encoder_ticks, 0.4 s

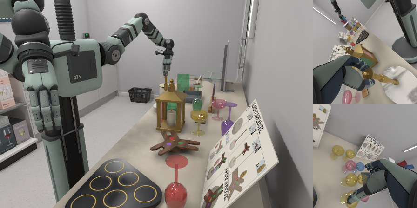R joints 157 50 37 110 73 -1 -13, 486 -363 350, 0 0 -100, 87 -50 0, 81, tips 13 -10 103, 18 89 104, 3 90 105, -11 90 102. L joints 169 50 -83 79 -75 -67 -86, 210 564 252, 1 1 -100, -42 91 0, 28, tips 11 -19 104, 20 -59 105, 4 -59 105, -9 -36 46. Torso joints 814. Base. Camera 881 -579 513, -52 79 -33, 84 54 -1
3838,2611,2471,3302,2883,2034,1897,81,13,-10,103,18,89,104,3,90,105,-11,90,102,3973,2621,1105,2951,1198,1285,1070,28,11,-19,104,20,-59,105,4,-59,105,-9,-36,46,814,0,0,2048

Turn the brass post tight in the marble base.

3838,2611,2471,3302,2883,2034,1898,81,13,-10,103,18,89,104,3,90,105,-11,90,102,3894,2643,1267,2879,1249,1035,791,25,11,-19,105,20,-59,105,4,-59,105,-9,-35,47,814,0,0,2048
